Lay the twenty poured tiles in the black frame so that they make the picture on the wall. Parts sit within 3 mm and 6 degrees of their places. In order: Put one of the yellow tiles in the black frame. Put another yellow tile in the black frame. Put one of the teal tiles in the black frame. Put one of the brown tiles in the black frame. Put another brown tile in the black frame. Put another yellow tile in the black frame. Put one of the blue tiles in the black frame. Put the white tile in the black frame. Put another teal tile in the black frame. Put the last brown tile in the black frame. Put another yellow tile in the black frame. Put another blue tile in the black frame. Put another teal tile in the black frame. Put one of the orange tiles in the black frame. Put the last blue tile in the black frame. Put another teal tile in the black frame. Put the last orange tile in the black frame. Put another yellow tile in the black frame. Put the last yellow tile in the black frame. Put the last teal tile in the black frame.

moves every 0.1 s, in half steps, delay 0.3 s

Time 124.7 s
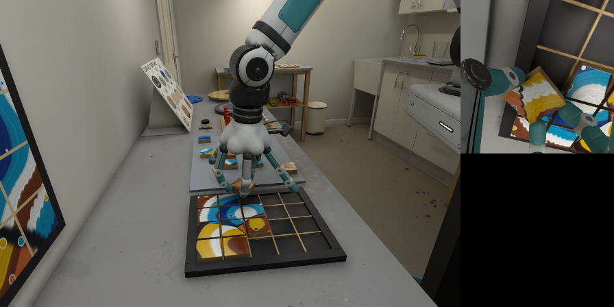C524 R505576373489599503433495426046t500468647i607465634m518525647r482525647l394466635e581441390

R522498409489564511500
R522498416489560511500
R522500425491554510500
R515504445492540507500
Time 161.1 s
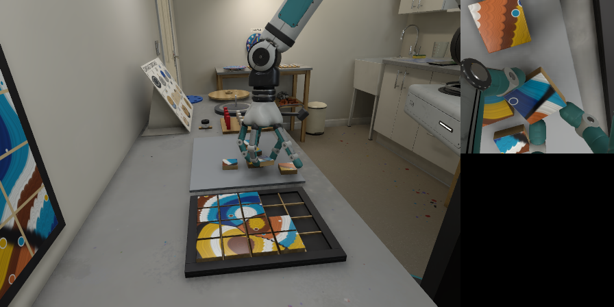C524 R518576407497599486417490445047t500468647i609465633m518526646r482525647l396466637e586436408

R511498392496412517500
R508498402496420517500
R507500422497434514500
R507502441498450512500
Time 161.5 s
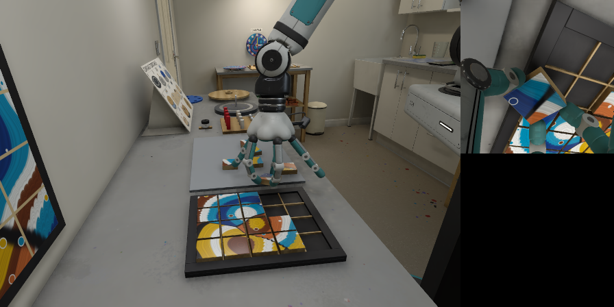C524 R520576379496598481479481404047t500468647i609465633m518526646r482525647l396466637e587435398

R504506466497472508500
R502508488497490503500
R502506499
hold
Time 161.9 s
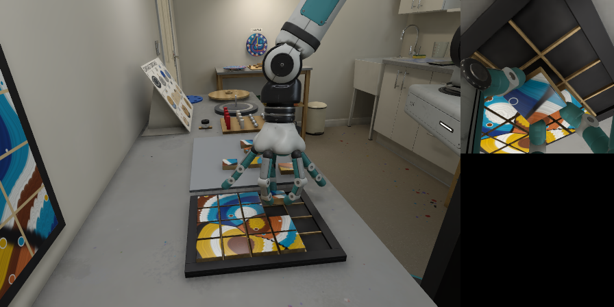C524 R520577368495598479510479403047t500468647i609465633m518526646r482525647l396466637e586436393

hold
R503498503
hold
hold
hold
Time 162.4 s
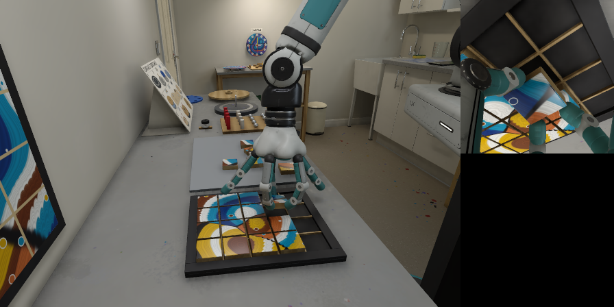C524 R520578368495598479510479403047t500468647i609465633m518526646r482525647l396466637e586437393

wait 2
R501506504501500502500
R501514504500500504500
R503516503
R503512501
R503506501
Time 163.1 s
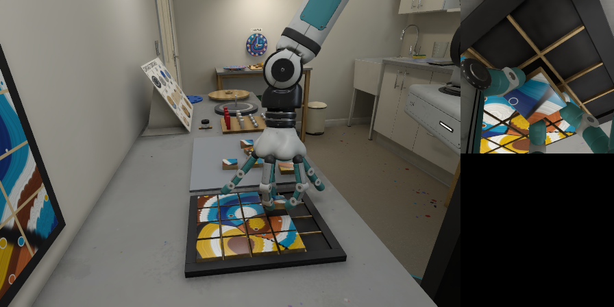C524 R520580369494598479510479403047t500468647i609465633m518526646r482525647l396466637e585437393

R503502501
R503500503
R504498505
R504498505
